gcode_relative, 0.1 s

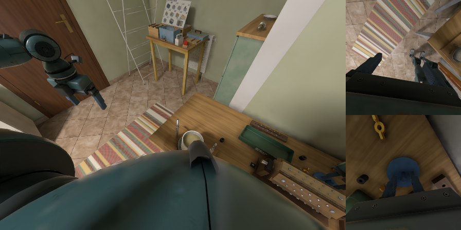R 323 -674 31, 0 0 -100, -85 -53 0, 35. L 349 394 302, 0 0 -100, 0 -100 0, 110. Base. Camera 103 14 629, 61 12 -79, 19 -98 0

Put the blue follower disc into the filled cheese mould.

T1 G91 G1 X0.0 Y-0.2 Z-1.6
